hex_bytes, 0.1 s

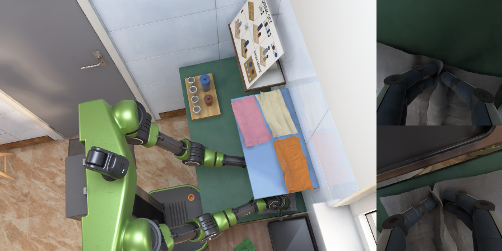R 248 1809 269, 0 100 0, -100 0 5, 12, tips 0 -14 145, 12 14 146, -12 15 146. L 222 1809 462, -1 100 0, 96 1 26, 8, tips 0 12 144, 12 -13 145, -12 -13 146. Base. Camera 1825, -12 91 39, 99 13 0

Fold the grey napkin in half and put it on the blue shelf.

800800800800800800DC18008757E18007CA7F68007BF7EE800800800800800800F098007DD7F880081B7F58008157FA800800800
